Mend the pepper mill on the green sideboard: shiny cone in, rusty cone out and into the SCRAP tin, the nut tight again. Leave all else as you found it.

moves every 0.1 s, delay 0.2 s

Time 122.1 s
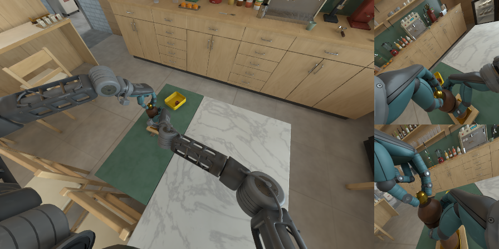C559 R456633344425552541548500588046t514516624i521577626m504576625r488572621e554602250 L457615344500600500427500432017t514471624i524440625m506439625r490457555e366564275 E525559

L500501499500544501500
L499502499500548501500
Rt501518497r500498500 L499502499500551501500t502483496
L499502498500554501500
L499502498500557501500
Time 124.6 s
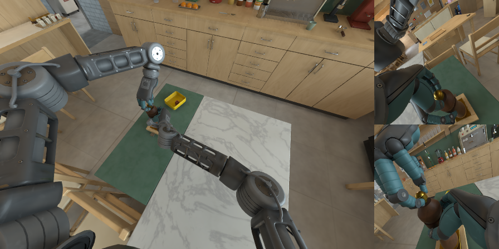C559 R456633344425552541548499588046t515516624i521577626m504576625r488572621e554601250 L457614344500600501526500597030t515478625i524433626m506432625r490458557e406554305 E525559

L500500500500443499500r500500504
L500500500500443499500e456507474
L500499500500443499500
L499499500500443499500r500500501
R500500500 L500500500501444499500e460510464
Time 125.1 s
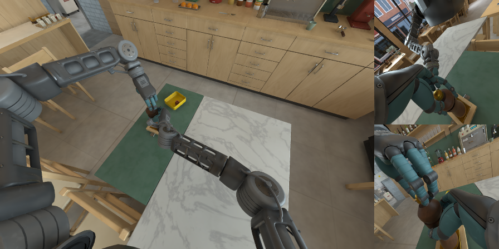C559 R456633344425552541548499588046t515516624i521577626m504576625r488572621e554601250 L457615344499600500430499571035t515478624i523429626m507428625r490460565e388557296 E525559

L500500499501448498500
L501499499501452498500
L500499500500455499500
L501499500500457499500
L501499500500459499500
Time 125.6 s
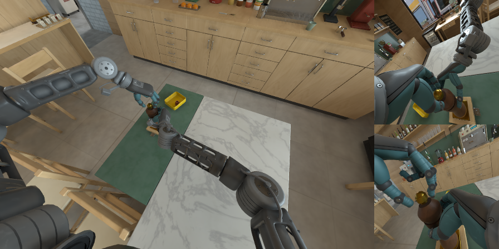C559 R456634344425552541548499588046t515516624i521577626m504577625r488573621e554602250 L457615344500600500402500482035t515478625i523429626m507428625r490460566e369563279 E525559

L501500500500459499500
L500500500500458499500
L500500500500457500500
L500499500500454500500
L500500501500451499500
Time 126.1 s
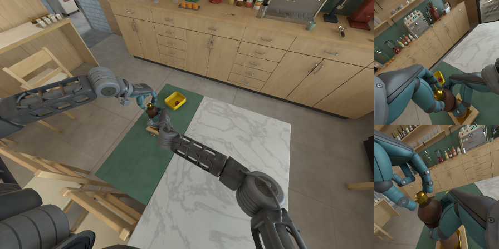C559 R456634344425552541548499588046t515516624i521577626m504577625r488573621e554602250 L457615344500600500441500419035t515478625i523429626m507428625r490460566e366565274 E525559

L500500501500448499500
L500500501500445500500
L501500500500443500500e545479538
L501500500499442500500
L499499501499442500500e547486530
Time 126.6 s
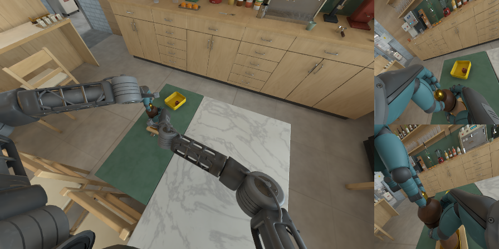C559 R456634344425552541548499588046t515516624i521577626m504577625r488573621e554602250 L456615344501600500527500404035t515478625i523429626m507428625r490460566e377560287 E525559

L500501500499443500500e544486524
L500501499499443500500e542481518
L500500499499443500500e539479513
L500499500499459500500e526484507
L500499500500481500500
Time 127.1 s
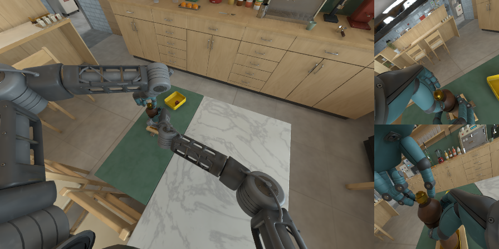C559 R456633344425552541548499588046t515516624i521577626m504577625r488573621e554601250 L457615344501600501593500464035t515478625i523429626m507428625r490460566e400550301 E525559

hold
hold
L500500501t500497500i500503500m500502500
Lt500494500i500506500m500510500
Lm500505500
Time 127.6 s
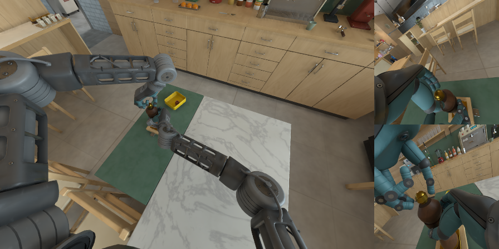C559 R456633344425552541548499588046t515516624i521577626m504577625r488573621e554602250 L457614344500600501599500511035t515478625i523429626m507428625r490460566e406546303 E525559

Lt500495500i500506500m500505500
Lt500495500i500505500m500503500
Lt500499500i500501500m500501500
Lt501494498i500503499m500502499r500500499
Lt501487496i499506498m499505498r500500497
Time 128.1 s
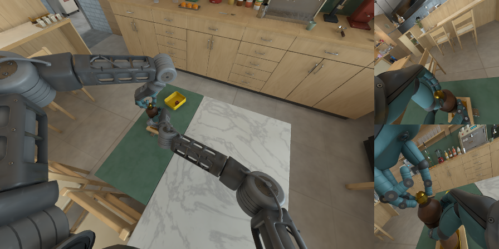C559 R456633344425552541548499588046t515516624i521577626m504577625r488573621e554601250 L457614344500600501599500511021t515472625i524436626m507437625r490460566e406546303 E525559

L500500500500501500500t502482494i499509497m499507497
L500500500500517500500r500500497
L499500500500539500500t502482495i499510497m500507498r500500497
L499499500500554501500m500507498r500500497e471497486
L500499501501558501500t501483495r500500497
L500500501501558500500i498510497r500500497e458507477
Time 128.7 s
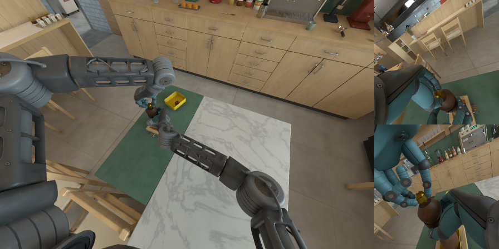C559 R456633344425552541548499588046t515516624i521577626m504577625r488573621e554601250 L457615344501600500599499485017t515470624i524437625m506439624r490460562e402546302 E525559

L500500500500558500500e450520472
L500500500500558501500r500499498
L500500501501558501500
L500500500501556500500
L500500500500552500500r500499499
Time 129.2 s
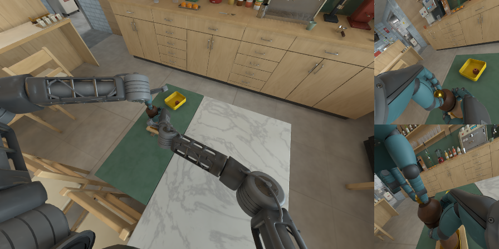C559 R456633344425552541548499588046t515516624i521577626m504577625r488573621e554601250 L457615344500600500536500407017t516469624i524437625m505439625r490460558e380553289 E525559

L500500500500548500500
L500500501500545500500
L500500500501543500500t500483495r500499499
L500500500501542500500
L500500500500542501500
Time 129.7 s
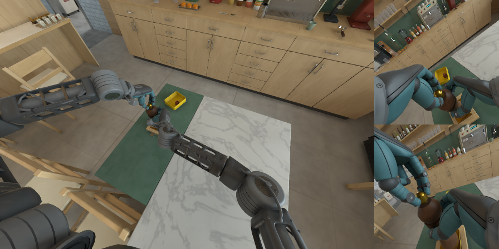C559 R456633344425552541548499588046t515516624i521577626m504577625r488573621e554601250 L457615344500600500447500415016t516469624i524437625m505439625r490458557e366564275 E525559

L500500501500542501500
L500500501500543501500t500485495
L500500500500545500500m501506497
L501500500500548500500t500486496i498509497
Rt502518497i500490498m500495499 L501501500500553501500
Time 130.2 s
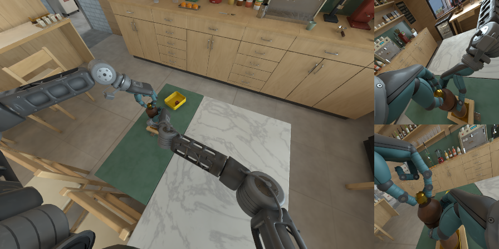C559 R456633344425552541548499588046t515516624i521577626m504577625r488573621e554601250 L456615344500600500403500475016t515469624i524437625m505439625r490457556e369563278 E525559

L500501500501557501500t500484495i498510497m500507497
L500501499500558501500
L500501499500558501500e545491531
L500501500500559501500t501483495
L500500500500559501500e544489522
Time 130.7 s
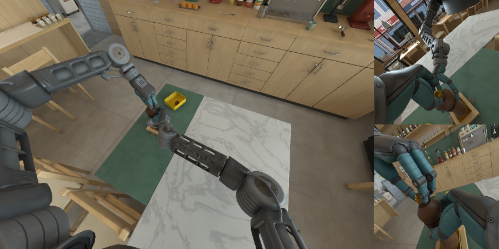C559 R456633344425552541548499588046t515516624i521577625m504576625r488572621e554602250 L457615344500600501424500565017t515470624i524437625m506438625r490457556e385559294 E525559

L500501500500558501500
L499501500501558501500e529493511
L499501500501559501500
L499500500501552501500t501484495e514490503
L499500500501530501500
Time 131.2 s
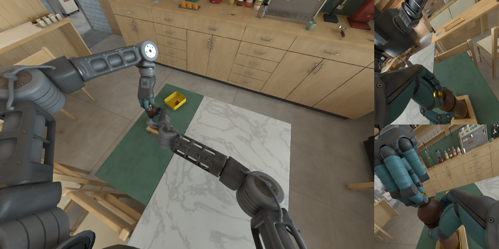C559 R456633344425552541548499588046t515516624i521577625m504576625r488572621e554601250 L457615344501600500509500600017t515470624i525438625m506438625r490457556e405555305 E525559

L499500500501510501500t501485495i497509497m500506497
Lt501489497i498507498m500504498
L500500501500500500500t501487496m500505498
Lt501488497m500504499
hold
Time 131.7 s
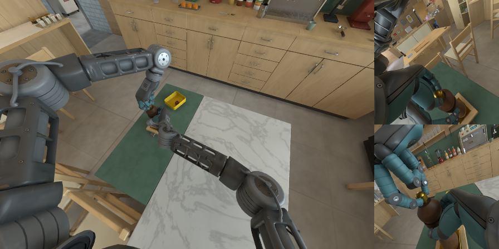C559 R456633344425552541548499588046t516516624i521577625m504576625r488572621e554601250 L457615344500600500563500578017t514470624i524438625m506438624r490457556e409552306 E525559

Rt500518497 Lt501492498i499505499m500503499
L500500500500499500500t500498500i500501500m500501500
L500500500500497500500t500502500i500499500m500499500
L500501500500493500500t500504500i500497500m500496500
L500501500500484500500t500506500i500492500m500493500r500500501
L500500500500467500500t501506500i500492500m500491500r500501505e493503498
L500500501500451499500t501504500i500495500m500494500r500503506
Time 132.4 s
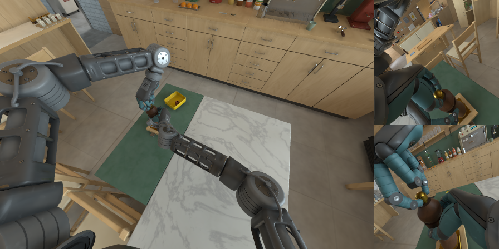C559 R456633344425552541548499588046t515516624i521577625m504576625r488572621e554601250 L457615344500600500557500582023t514473624i524435626m506436625r490457556e409553306 E525559

L499500501500444499500t501501500r500502507e475505491
L499500500500443499500r500501505
L500499500500443499500r500500504e462503482
L500500500500443499500
L500500500500443499500
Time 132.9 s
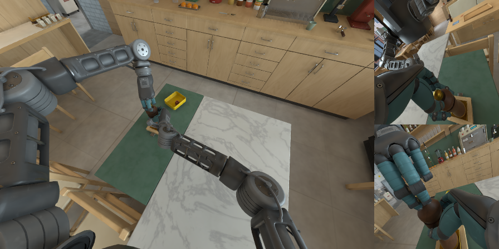C559 R456633344425552541548499588046t515516624i521577625m504576625r488572621e554601250 L457615344500600501470499596034t515478624i524429626m506428625r490460564e400555302 E525559

L500499500500443499500e455508468
L500499500500443499500
L500500500500444498500
L500500499501448498500
L501499499501453499500
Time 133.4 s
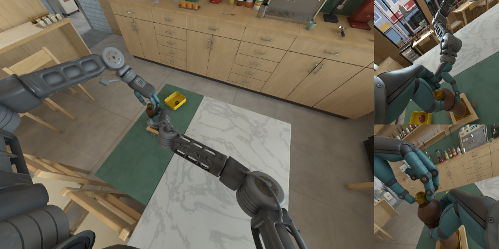C559 R456633344425552541548499588046t515516624i521577625m504576625r488572621e554601250 L456615344499600500403499523034t515478624i524429626m506428625r490460566e378559288 E525559

L501499500500456499500
L501500500500458499500
L500499499500459499500
L500499500500458499500
L500500501500458499500
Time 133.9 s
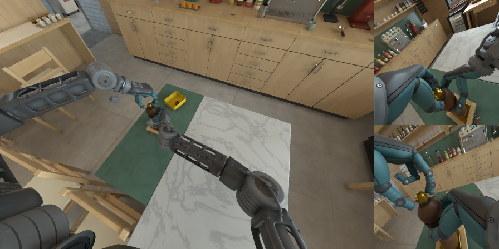C559 R456633344425552541548499588046t515516624i521577625m504576625r488572621e554601250 L457615344500600500417500444034t515478624i524429626m506428625r490460566e367564275 E525559

L501500500500457500500
L500500500500454500500
L500499501500450499500
L500500501500447499500
L501500501500444500500e537481537
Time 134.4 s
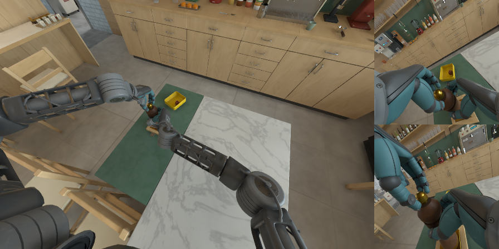C559 R456633344425552541548499588046t515516624i521577625m504576625r488572621e554601250 L456615344500600500482500402034t515478624i524429626m506428625r490460566e368564278 E525559

L501500500500443500500e544478537
Rt499518497 L500499500499443500500
L499500500499442500500e546488529
L500501500499442500500e545486524
L501501499499442500500e543480518
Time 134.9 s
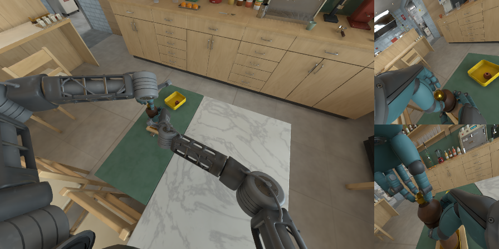C559 R456633344425552541548499588046t515516624i521577625m504576625r488572621e554601250 L456615344501600501574500432034t515478624i524429626m506428625r490460566e387555295 E525559

L501500500499445500500e538478512
L500499500499464500500
L500499500500485500500
hold
hold
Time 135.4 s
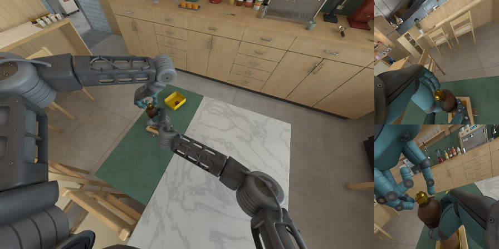C559 R456633344425552541548500588046t514516624i521577625m504576625r488572621e554601250 L457615344500600500599500510034t515478624i524429626m506428625r490460566e406547303 E525559

Lt500495500i500506500m500504500
Lm500510500
Lt500495500i500507500m500504501
Lt500495500i499505500m500505500
Lt500496500m500503500
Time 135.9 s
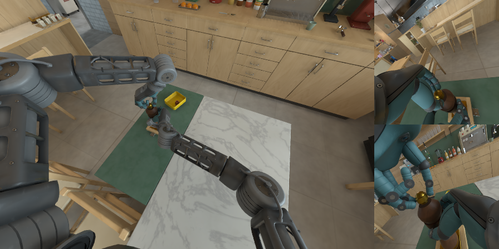C559 R456633344425552541548500588046t514516624i521577625m504576625r488573621e554601250 L457615344500600501599500511024t515473624i524434626m506434625r490460566e406547303 E525559

Lt500497499i499503499m500502499
Rt501518497 Lt501491497i499506498m500504498r500500498
Lt501485495i499509497m500506497r500500497
L499500500500503500500t501485495
L499499501500521500500t501484495i499510497m500506498r500500497e492494495
L499499501500543500500t501488497i499508498m500504499r500500497
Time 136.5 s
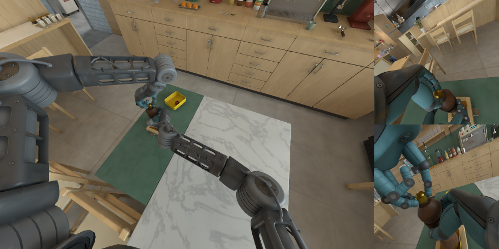C559 R456633344425552541548500588046t514516624i521577625m504576625r488572621e554601250 L457615344500600501599500511018t515470624i524437626m506439624r490460564e406547303 E525559

L499499501500555501500
L500499501501558501500t501486496m500505498r500500497e462502481
L500500500501558501500t501484495i498509497
L500500500500558500500t502482495i498510497m500506498r500499497
L500499500500558500500
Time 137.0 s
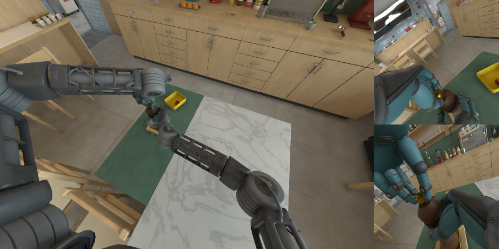C559 R456633344425552541548499588046t514516624i521577625m504576625r488572621e554601250 L456615344500600501575500434017t515471624i524437626m506439624r490460559e394546298 E525559

L500499500500558501500r500499498
L500499500501555501500m500507497r500499499
L500500501500551500500
L500500501500548500500t501485495m500506497r500499499
L500500501500545500500
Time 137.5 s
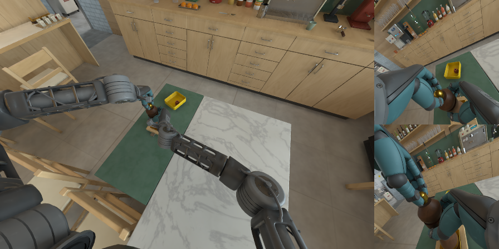C559 R456633344425552541548500588046t514516624i521577625m504576625r488572621e554601250 L456615344500600500483500402017t516470624i524437626m506438625r490458557e371559281 E525559

L500500500500542500500t501486496i498510497
L500500500500541500500t501485496
L500500500501542500500t501484495i498511496m499507497
L500500500501542500500
L500500500500544501500
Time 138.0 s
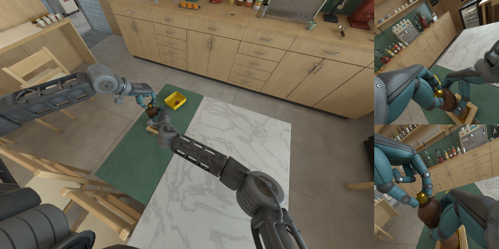C559 R456633344425552541548500588046t515516624i521577625m504576625r488572621e554601250 L457615344500600500418500443017t515470624i524437626m506439625r490457556e366564274 E525559

L500500500500546501500t501484495
L500500500500549501500
L500500500500553501500
L500500500500557501500
L500500500500559500500
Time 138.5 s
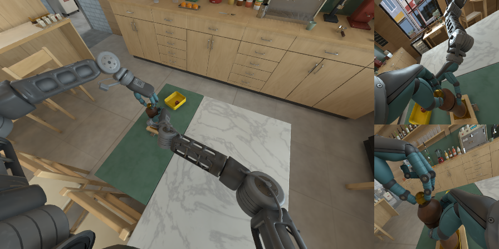C559 R456633344425552541548500588046t515516624i521577625m504576625r488572621e554601250 L457615344500600500403500522017t515470624i524437625m505439624r490457556e374560284 E525559

L500500500500559500500
L500500500500558501500t500489497i499508498m501504499r500499500e544491525
L499500500501558501500t500488497
L499500500501559501500t500486496i499509497m501505498e536490515
L499501500500558501500t500489497i498508498m500505498
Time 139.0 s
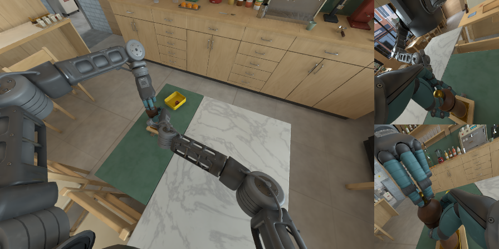C559 R456633344425552541548500588046t515516624i521577625m504576625r488572621e554602250 L457615344501600500471500596017t515470624i524437626m506439625r490457556e395558301 E525559

L499500500500558502500e522490506
L499500500500548501500t501489497i498507498
L500500500500526501500
Lm500504499
Lt502487496m500504498
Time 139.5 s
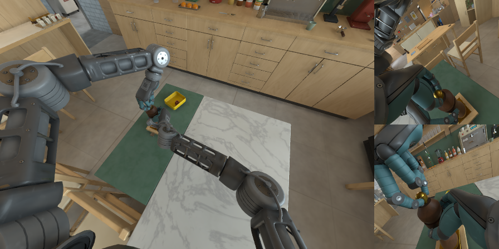C559 R456633344425552541548499588046t515516624i521577625m504576625r488572621e554601250 L456615344500600500561500579017t514471624i524438626m506439625r490456556e409553306 E525559

Lt502488497
Lt501493498i499504499m500502499
L499500501500499499500t500499500i500501500m500500501
L499500501500496499500t500502500i500498500m500498500
L500500500501492500500t500504500i500496500m500496500
L500500500501481500500t500507500i500491500m500491500r500501502e498500500
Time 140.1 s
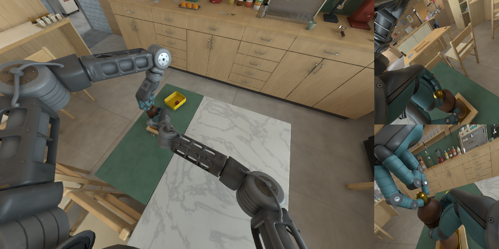C559 R456633344425552541548499588046t515516624i521577625m504576625r488572621e554601250 L456615344500600500562500578019t514472624i524437626m505438625r490456556e409553306 E525559

L500500500500463500500t501507500m501491500r500502506
L500500501500449499500t501503500m501494500r500503506e484504495
L500500501500443499500i500499499m501498500r500502506
L500499500500443499500t500499500r500501505
L500500500499443499500e462505482
